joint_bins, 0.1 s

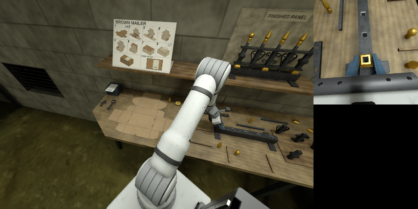R joints 85 48 104 103 -38 -46, -17 -592 70, -57 -30 -76, -47 88 1, 31. Torso joints 539. Base. Camera -22 89 774, 48 -53 -70, -74 -67 0

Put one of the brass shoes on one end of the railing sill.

128 128 128 128 128 128 103 128 128 128 128
